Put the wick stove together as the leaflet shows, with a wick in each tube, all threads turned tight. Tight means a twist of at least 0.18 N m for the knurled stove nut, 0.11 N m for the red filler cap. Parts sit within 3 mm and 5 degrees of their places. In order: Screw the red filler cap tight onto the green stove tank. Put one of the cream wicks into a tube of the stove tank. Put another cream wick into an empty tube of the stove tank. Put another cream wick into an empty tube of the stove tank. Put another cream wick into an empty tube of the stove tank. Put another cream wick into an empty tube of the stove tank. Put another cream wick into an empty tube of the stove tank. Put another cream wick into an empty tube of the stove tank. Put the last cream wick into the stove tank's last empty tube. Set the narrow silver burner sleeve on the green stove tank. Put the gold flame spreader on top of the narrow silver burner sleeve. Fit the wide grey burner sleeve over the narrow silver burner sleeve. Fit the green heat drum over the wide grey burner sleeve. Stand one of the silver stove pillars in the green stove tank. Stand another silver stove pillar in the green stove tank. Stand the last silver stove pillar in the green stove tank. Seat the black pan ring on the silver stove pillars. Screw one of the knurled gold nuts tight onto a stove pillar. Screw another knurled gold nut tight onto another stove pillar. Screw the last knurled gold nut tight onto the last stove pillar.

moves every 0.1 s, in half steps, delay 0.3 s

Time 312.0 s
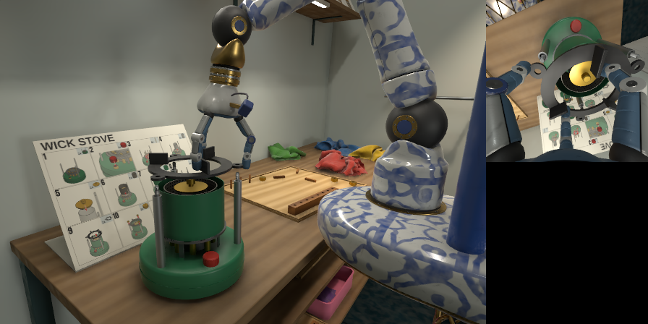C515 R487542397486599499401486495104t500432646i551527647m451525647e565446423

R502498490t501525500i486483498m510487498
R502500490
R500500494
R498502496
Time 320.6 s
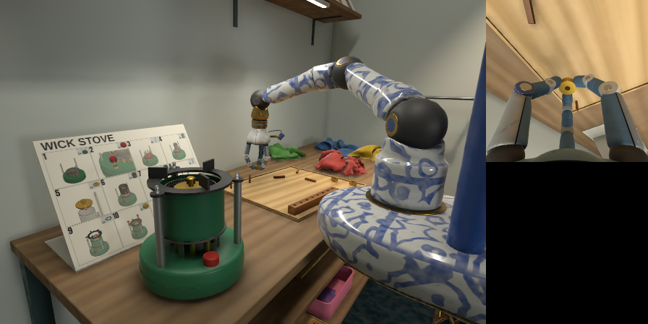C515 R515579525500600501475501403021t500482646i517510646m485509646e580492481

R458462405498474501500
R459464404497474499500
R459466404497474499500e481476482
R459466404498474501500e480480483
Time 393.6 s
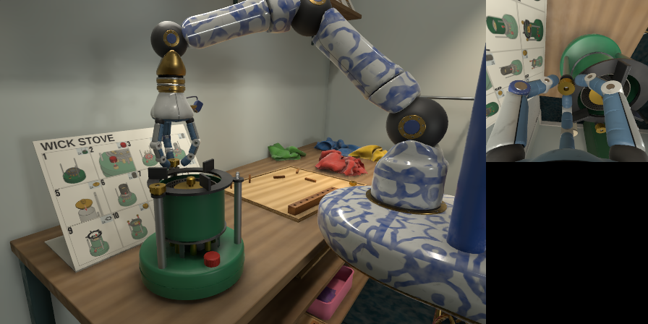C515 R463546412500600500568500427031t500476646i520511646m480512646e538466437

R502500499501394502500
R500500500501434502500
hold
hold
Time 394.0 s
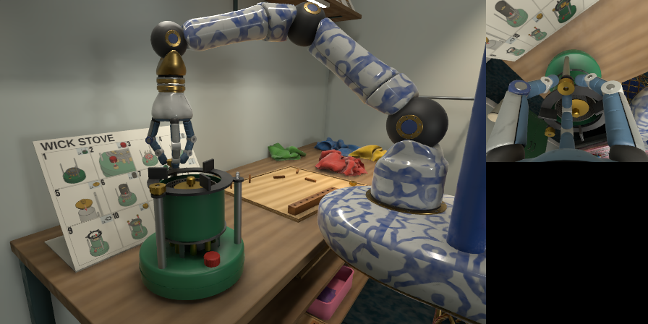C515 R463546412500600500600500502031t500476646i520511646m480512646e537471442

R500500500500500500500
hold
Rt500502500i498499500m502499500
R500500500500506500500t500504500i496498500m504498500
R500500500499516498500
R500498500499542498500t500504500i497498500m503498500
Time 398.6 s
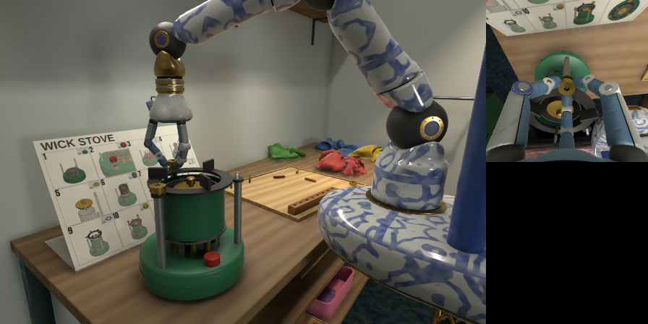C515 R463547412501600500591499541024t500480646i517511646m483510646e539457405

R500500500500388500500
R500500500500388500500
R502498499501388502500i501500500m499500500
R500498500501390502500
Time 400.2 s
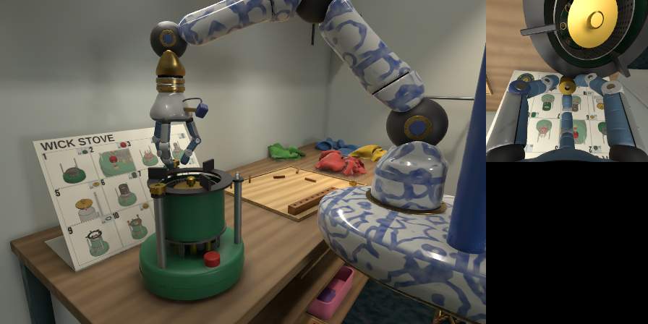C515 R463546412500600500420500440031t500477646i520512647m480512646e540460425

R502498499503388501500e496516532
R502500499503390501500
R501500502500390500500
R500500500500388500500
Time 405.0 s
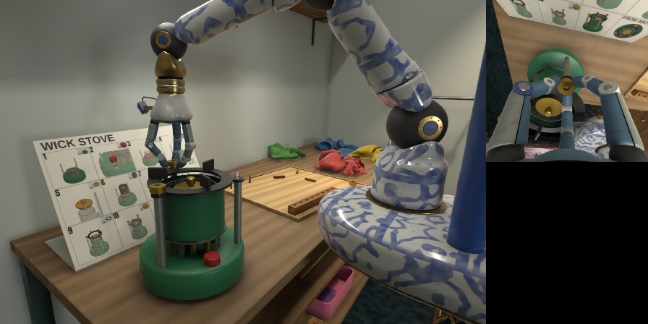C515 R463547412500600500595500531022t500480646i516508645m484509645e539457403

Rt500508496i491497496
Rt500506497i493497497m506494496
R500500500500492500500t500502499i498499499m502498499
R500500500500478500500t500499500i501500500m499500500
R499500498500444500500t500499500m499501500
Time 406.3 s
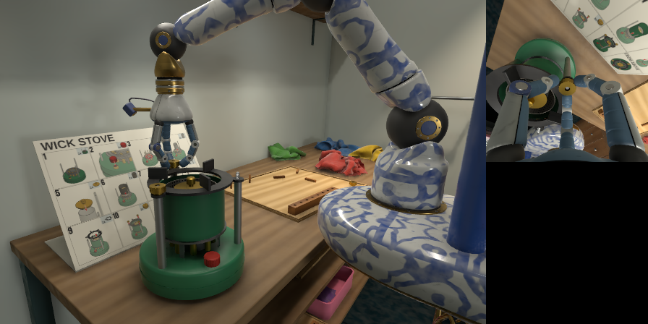C515 R462547412500600500529500596028t500477646i519510646m482511646e539457409

R500498500502388499500
R500500500500390500500e502504530
R501500502501390502500i500501501
R501500502501390502500t500499500i501501501m499500500
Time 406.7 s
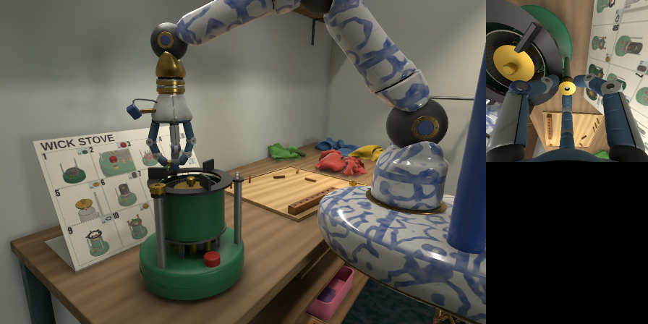C515 R462547412500600501448499586028t500477646i519510645m481511646e539458414

R501500497500390500500
R500498500500390500500i501501501m499501501
R499498503500390500500m499501501
R500500500501390502500
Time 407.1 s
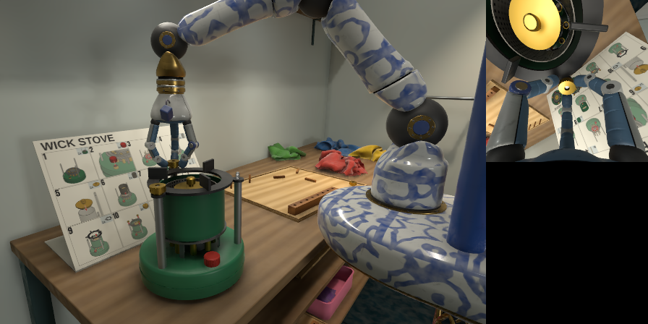C515 R463547412499600501402499519029t500477646i519511646m481511646e540458420

R500500500501390502500m499500500
R500498500501390502500
R500500500500390500500
R502500499502388499500e496516532
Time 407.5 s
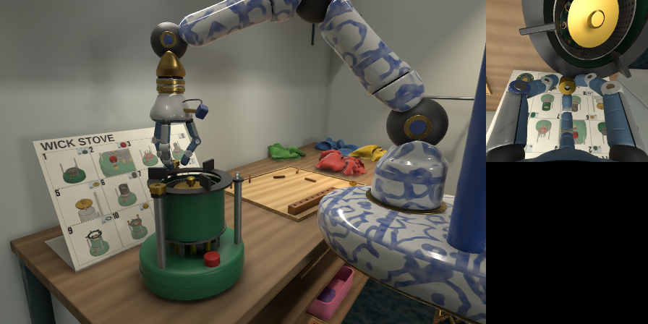C515 R462547412499600500420499440031t500476646i520511646m480512647e540460425

R500500500501388502500i501501500
R501500502501390502500
R500500500501390502500
R502500499501390502500
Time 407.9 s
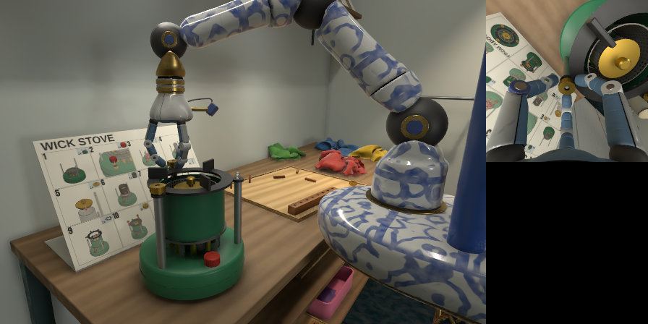C515 R462547412500600500492500400031t500476646i520511646m479512646e539463431

R501500502501390502500
R500498500501388502500
R500500500501390502500
R501500502503390501500
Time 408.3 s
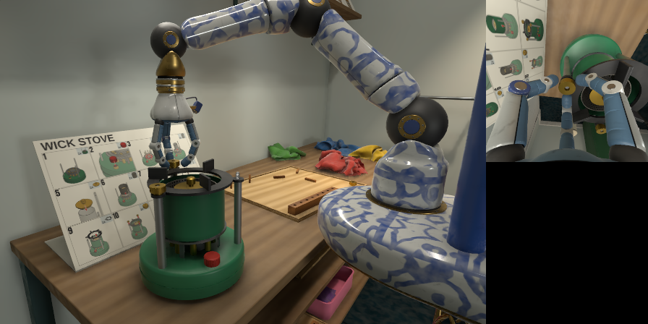C515 R462547412500600499568500427032t500476646i521512646m479512646e538467437

R501500502503398501500e493526525
R500500500500436500500
hold
hold
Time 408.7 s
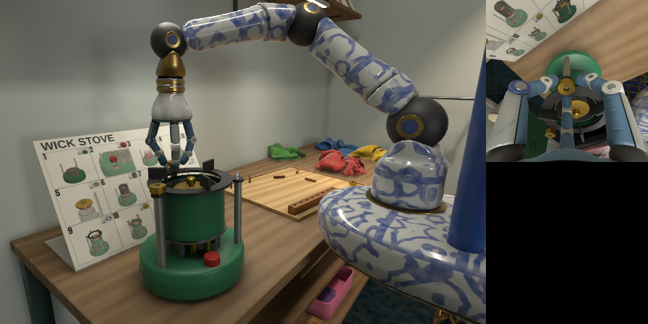C515 R462547412500600500600500501032t500476646i521512646m479512646e537471442

hold
R502500499500506500500t500504500i496498500m504498500
R502500499500516500500
R500498500500540500500t500504500i496498500m504498500
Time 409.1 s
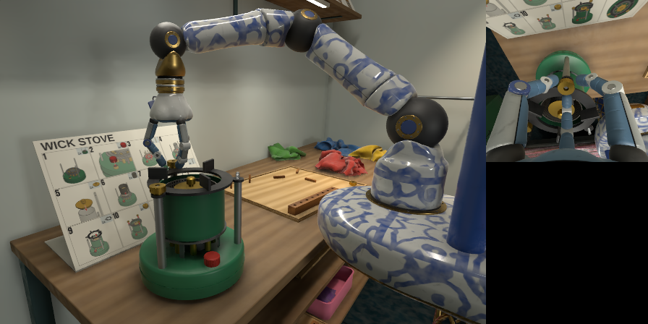C515 R462547412501600500598499520032t500476646i521512646m479512646e536472443

R500498500500568500500t500501500i499499500m501500500
R502500499500592500500t500504498i495497497m505497497
R502500499500606500500t500507496i491495495m509494495
R500498500499612498500t500509496i490494495m511492494
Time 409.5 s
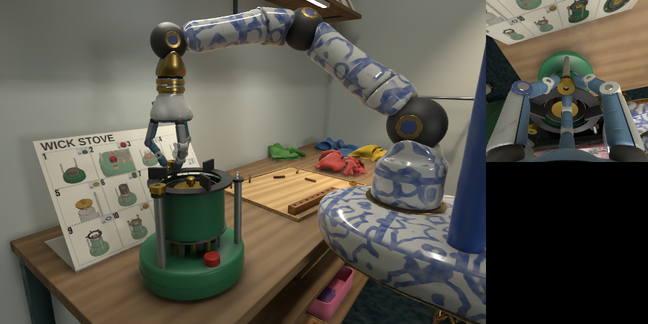C515 R462547412500600500600500498025t500479647i517510646m482511647e537470441

R500498500499614498500
R500498500500614500500
R500498500500614500500t500508497i491495496e503484477
R501498502499614498500
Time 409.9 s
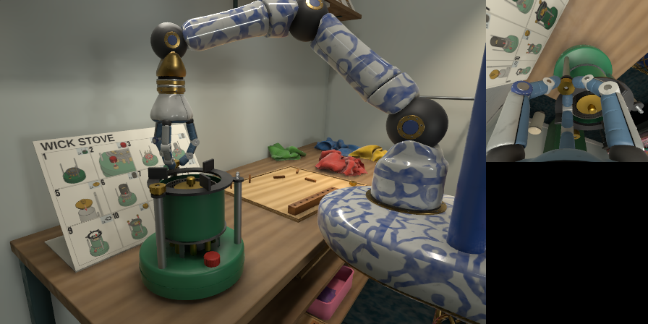C515 R463547412500600500569500427022t500480646i516509645m484510645e538465435

R501498502499614498500
R500498500500612500500
R502498499500614500500
R503498501497614499500
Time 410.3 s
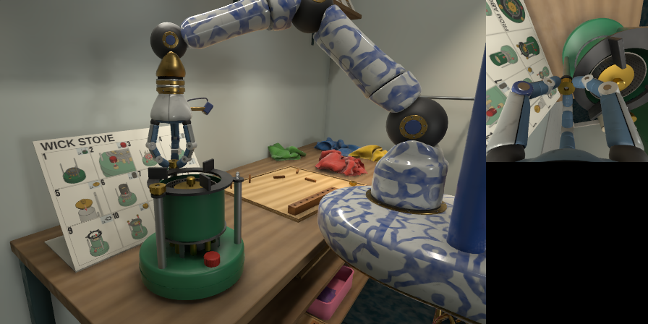C515 R462547412500600500489500401022t500481646i516509645m484510646e539462429

R501500502497614499500
R503500501499614498500i490495495m509491495
R502498499499614498500
R502500499499614498500
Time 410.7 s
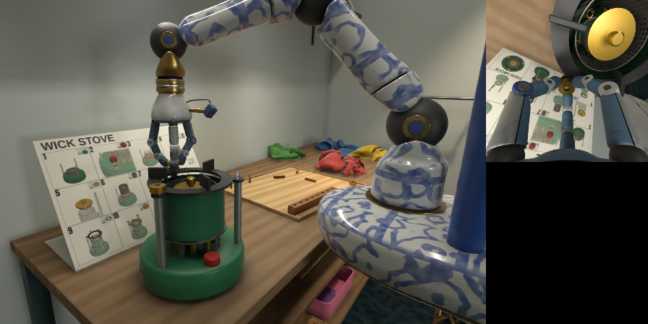C515 R462547412500600500418500443022t500481646i516509645m484511646e539460423

R503500501499612498500
R503500501499614498500
R502500499499614498500e502496484
R502500499499614498500
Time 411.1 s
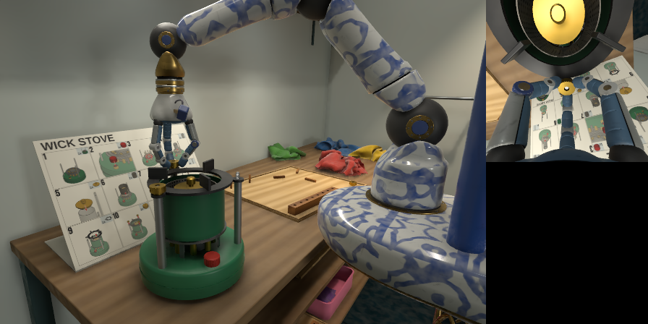C515 R462547412500600500403500525022t500481646i515510645m484510646e539458417

R502500499499612498500
R504500498500612500500
R504500498500614500500
R502500499499614498500
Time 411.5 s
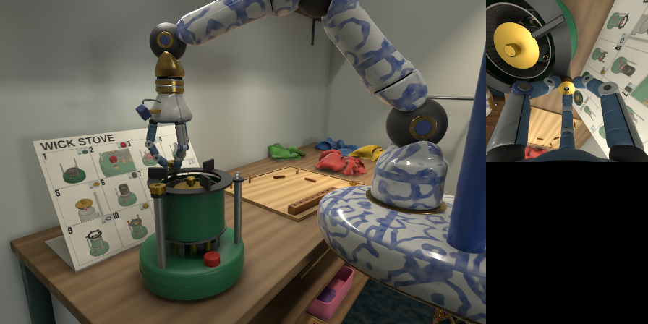C515 R462547412500600500456501590021t500481646i515509645m484510646e539458413

R501500497499614498500
R501500497499614498500
R501500497500612500500
R501500497500612500500
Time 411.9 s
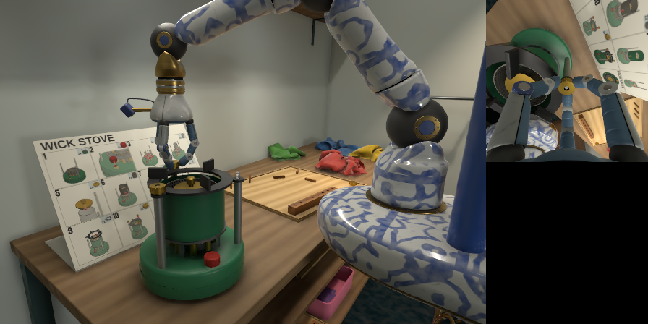C515 R462547412500600500539500592021t500481646i516509645m484510645e539457408

R501500497500606500500
R499500498499566498500m508491496
R499500498500522500500
R500500500500504500500
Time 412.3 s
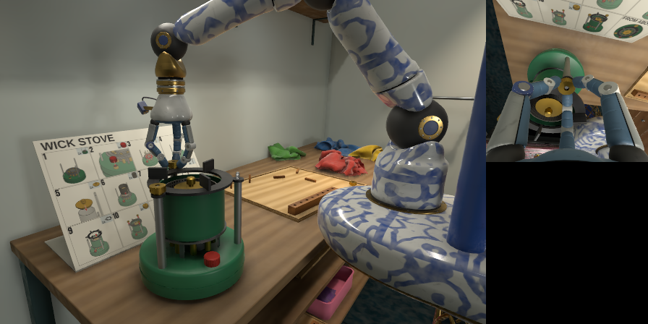C515 R463547412500600500595500531021t500481646i516509645m484510645e539457403

hold
R499502498500498500500t500506497i493496496m506494496
R499500498500490500500t500502499i497499499m502498499
R499500498500478500500t500499500i501500500m499500500
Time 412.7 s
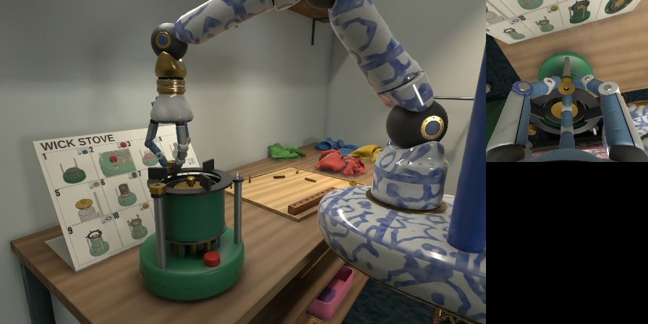C515 R463547412500600500599500512021t500481646i515509645m484509646e539457402

R499502498500442500500t500499500i501501500m499501500
R499500498501406502500t500498500i502500500m498501500
R500500500501392502500t500498500
R500500500501390502500t500499500
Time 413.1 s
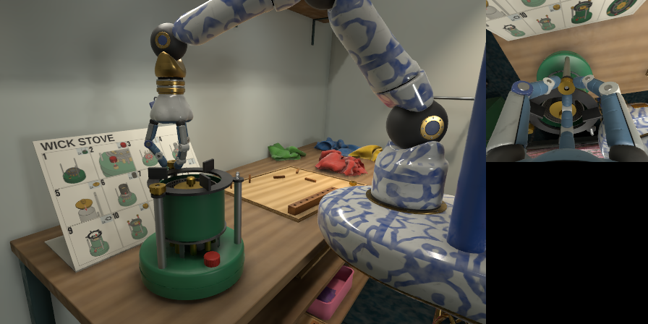C515 R463547412500600500597500525024t500479646i516511646m483510646e539457403

R500500500503388501500
R500498500503388501500e501502528
R500498500500388500500
R501500502500388500500
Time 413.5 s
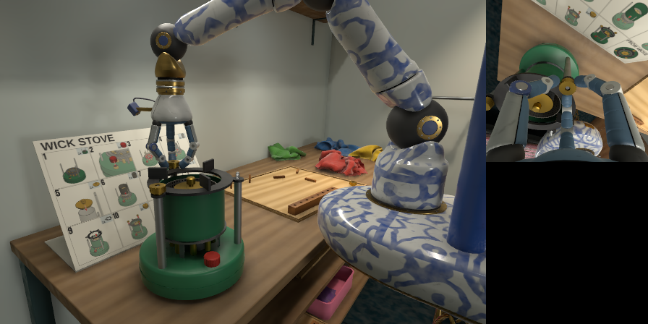C515 R462547412500600500549500587028t500478646i519511646m482511646e539457408

R500500500500388500500
R500500500500388500500t500499500i501500500m499501500
R501500502501388502500
R500500500501388502500
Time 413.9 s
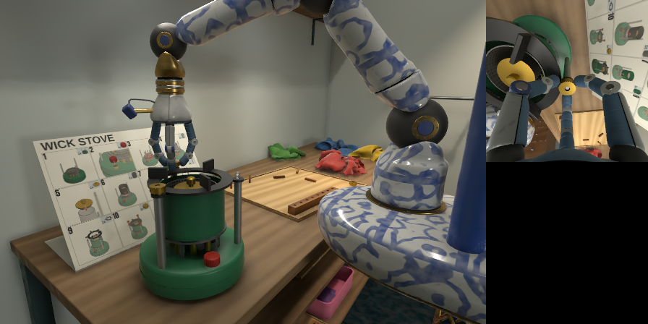C515 R462547412500600500467500594028t500478646i518511646m481511646e539458413

R502498499500390500500i501501500
R500500500500388500500m499500500
R500500500501388502500i501501501
R500498500501390502500
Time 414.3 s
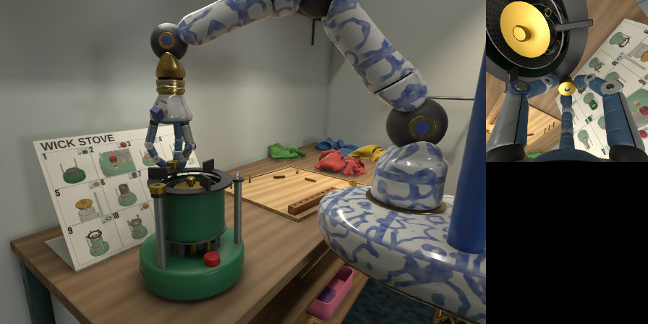C515 R462547412500600500407500538029t500477646i519511646m480511646e539458418

R500498500500388500500t500499501
R500500500500388500500
R501500502501388502500m500501500e498512531
R503500501501390502500
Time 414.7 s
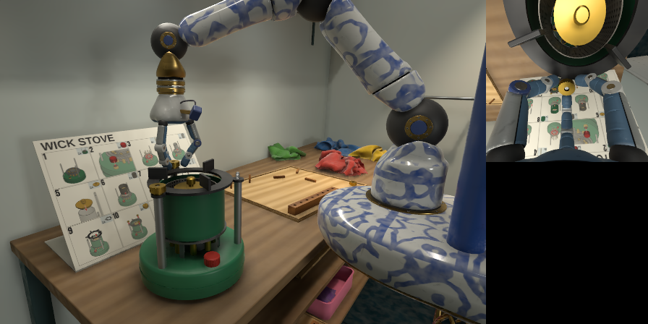C515 R463547412500600500410500456031t500477646i520512646m480511646e539460423

R500500500501390502500
R500500500503388501500
R500500500503388501500
R500500500501388502500
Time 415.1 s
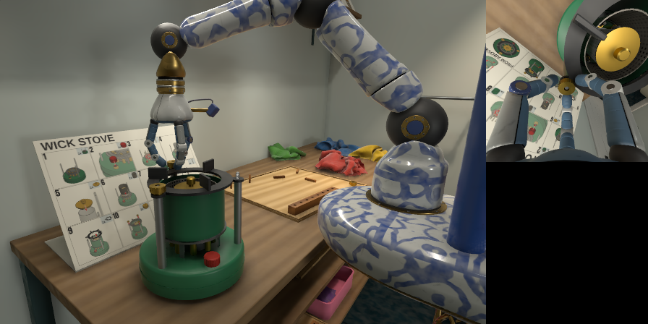C515 R463547412500600500473500404032t500476647i520512647m480512646e539462430

R501500502501390502500
R501500502501388502500e494522533
R500498500500388500500
R500500500500398500500
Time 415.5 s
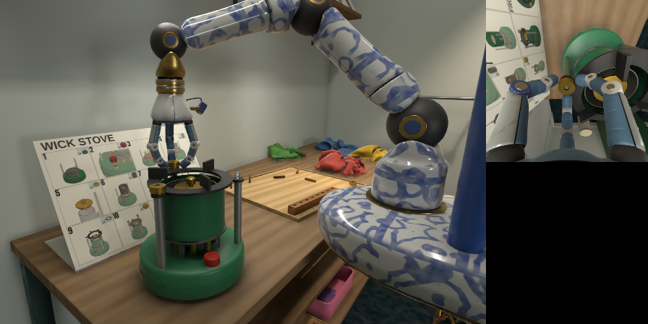C515 R462547412500600500555500416032t500476647i520512647m480512646e538466435

R502500499501436502500
hold
R500500500500496500500
hold
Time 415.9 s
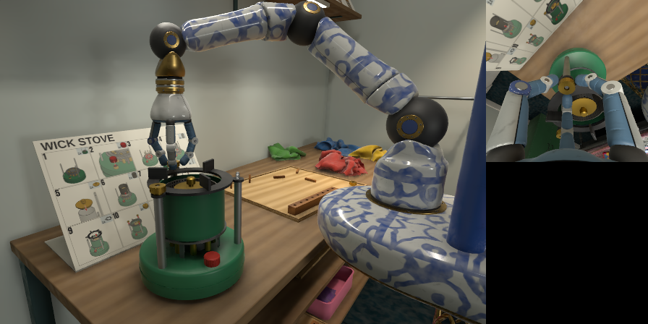C515 R462547412500600500598500478032t500476647i520512647m480512646e537470440

R500500500
R502498499500502500500t500504499i498499500m501499500
R500498500500506500500t500506499i496497500m503497500
R500500500500516500500t500506500
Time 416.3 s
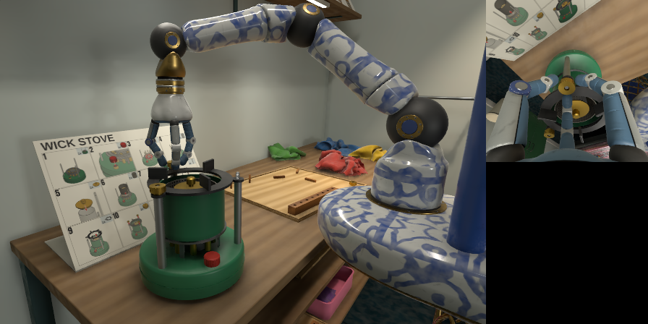C515 R462547412500600500599500483032t500476647i520512647m480512646e537470440

R501500502500540500500t500501500i496498500m504498500
R503500501500566500500t500501499i497499499m502499499
R502498499499588498500t500505497i494497497m506497497
R500498500499600498500t500509496i490495495m509494495
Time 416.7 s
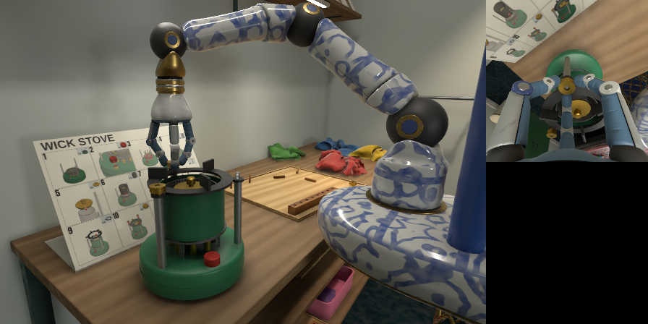C515 R462547412500600500596500473025t500480647i518510647m482510646e537469439

R500498500500604500500t500510496i490494495m509493495
R500498500500604500500
R500498500499602498500i491494495m509492495e503488481
R500498500499604498500
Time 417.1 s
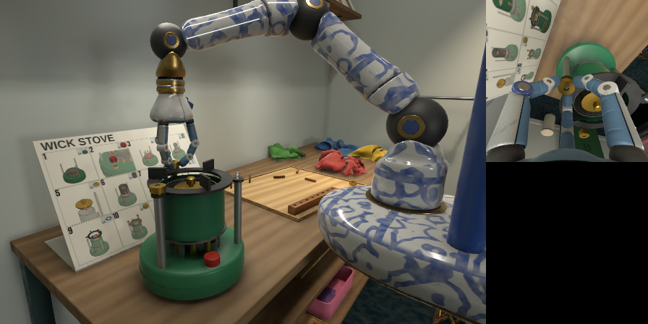C515 R463547412500600500559500419022t500481646i516509646m484511646e538465434

R500498500499604498500m508492495
R500498500500604500500
R501498502500604500500
R501498502499602498500
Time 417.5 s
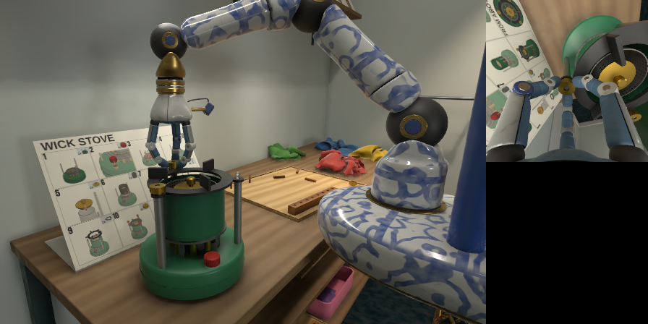C515 R463547412500600500484500401022t500481646i516509646m484510646e539462429

R501498502499602498500
R501498502500600500500
R503498501500584500500
R503498501500564500500
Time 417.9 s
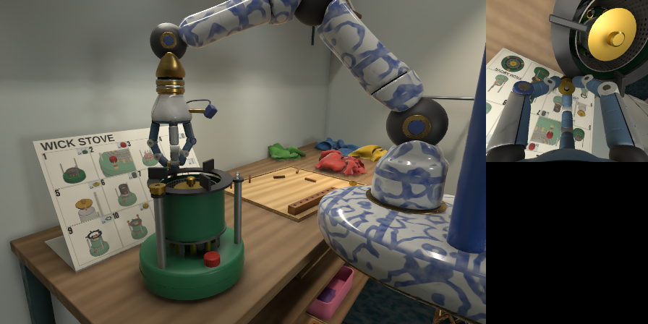C515 R462547412501600500419501441022t500481646i516509646m484510645e539460423

R501498502500554500500
R501498502500552500500
R503498501498552501500m507491495
R503498501498554501500
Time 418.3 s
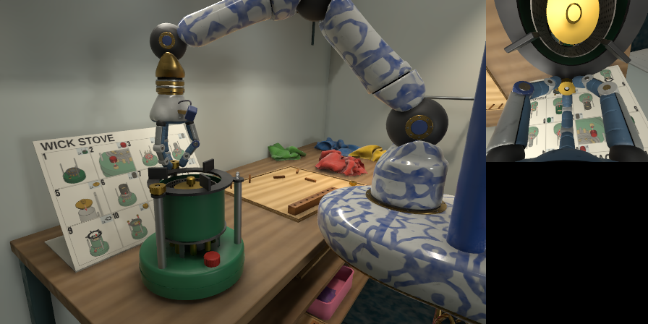C515 R462547412500600500400500495022t500481646i516509646m484510645e539459420

R503498501499554498500i491495495m506492496
R502498499499552498500i490494494m507491495
R502498499500552500500m506491496
R502498499500552500500t500507497i491496496m504492497e500500496
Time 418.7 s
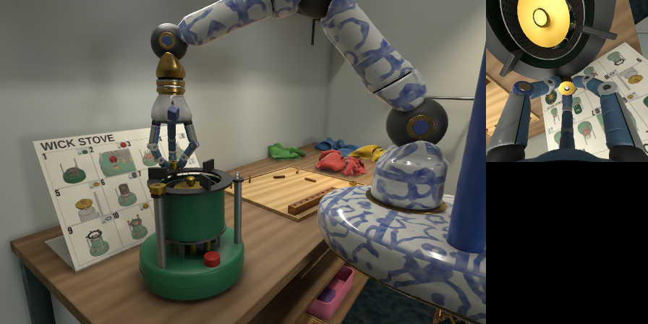C515 R462547412500600500406500535022t500481646i516509646m484510645e539458417

R502498499499552498500i493497497m503492497
R503498501499554498500i491497497m504490497
R502498499500554500500t500508496i488497495m506490496
R501500502500552500500t500506497i489498495m506495497
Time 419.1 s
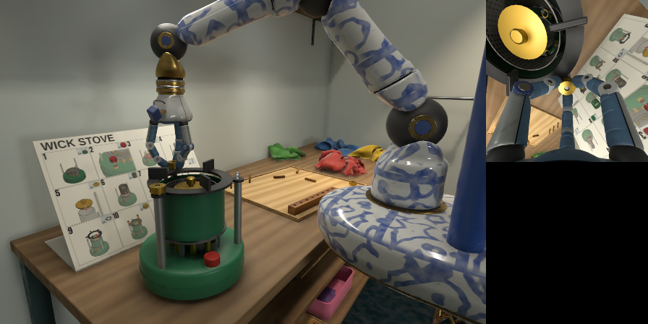C515 R462547412500600500427500568022t500481646i517508646m484511645e539458416

R501500502500554500500t500504498i490500496m505496497
R500500500500554500500t500505498i488499495m507496497
R501498502500554500500t500506498i487500495m508496497
R499498503500552500500t500507497i485499494m510495495
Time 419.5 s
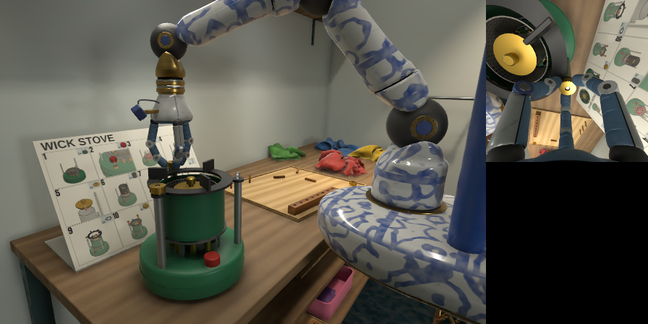C515 R463547412500600500460500592022t500482645i518507646m482506645e539457413

R501500502500552500500i485501494
R501500502500550500500t500506497i485502495m509492495
R502500504500540500500
R502498504500526500500i484504495
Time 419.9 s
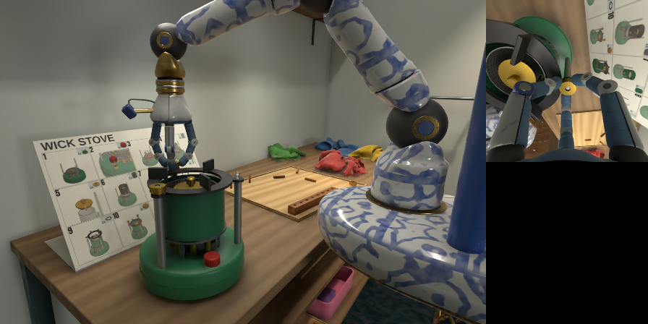C515 R462547412500600500499500600021t500483645i518505645m483509646e539457411

R500500500500498500500
R500500500
hold
hold
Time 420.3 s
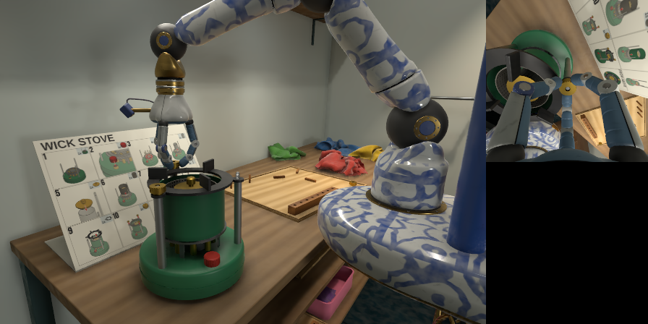C515 R462547412500600500523500597021t500482645i517508646m483509645e539457410

Ri488497494
Rt500506498i489497496m507493496
Rt500502499i495499498m503497498
Rt500499500i500501500m499500500
R502500499500500500500t500499500i501501500m499501500
R502500499500496500500t500498500i501501500m498501500
R500500500500480500500t500498500i501501500m498501500
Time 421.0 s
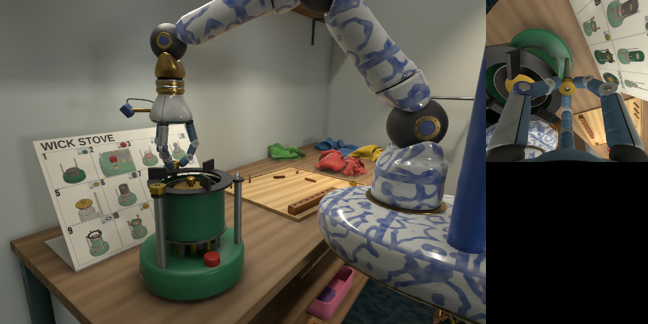C515 R462547412500600500518500598022t500482645i516510646m482509646e539457410

R500500500500462500500t500497500i502502500m497501500
R501500502500468500500m499501500
Rt500497500i503501500m499501500
Rt500497501m499501501
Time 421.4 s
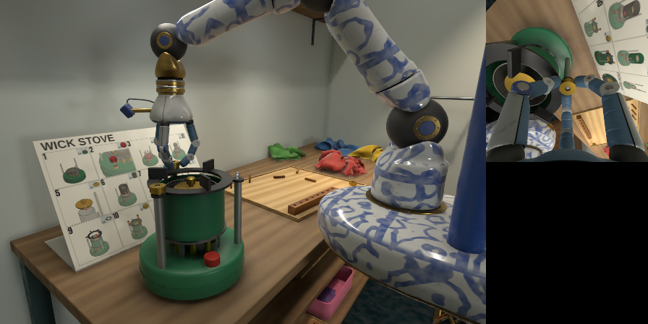C515 R462547412500600500508500600027t500479646i518512646m480511646e539457411

R500500500i502500500m498501501
Rt500498501i502500500
Rm499501500
Rt500501500i499499500m501500500
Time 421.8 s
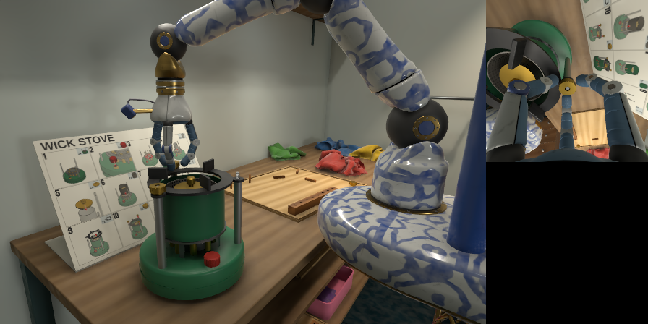C515 R463547412500600500498500600035t500475647i522513646m478512646e539457411

R500498500t500507500i494496500m507497500
R498498501t500509500i492495500m508496500
R498498501t500505499i494497498m506497498
Rt500510495i487493493m513492493
R500500500500504500500t500515492i481489488m521488487
R500498500500508500500m520489488
R500498500500514500500t500513494i484491491m518490490
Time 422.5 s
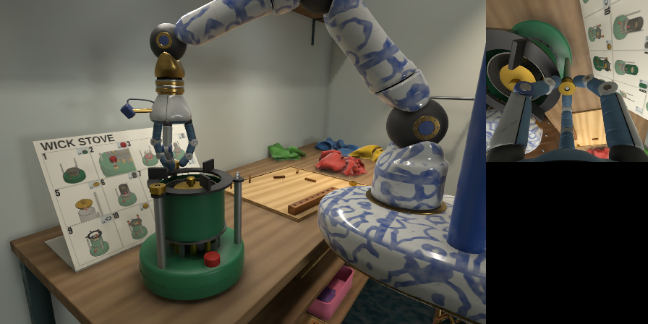C515 R462547412500600500498500600024t500481647i517510646m482510647e539457411

R500498500500522500500t500511495i487492493m516492492
R500496500500528500500i486493493
R500498500500530500500m515490492
R500498500500532500500t500513494i482493491m516488490
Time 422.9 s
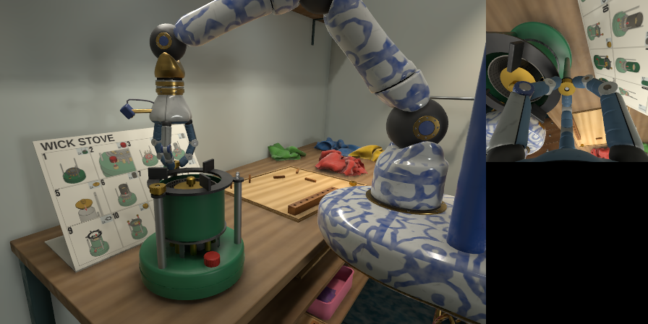C515 R462547412500600500506500600021t500482646i516508645m484510646e539457410

R498498501500532500500t500515492i480493489m518485488
R498498501500532500500t500516491i477493487m519483486
R500498500500530500500
R500498500500526500500m517480487
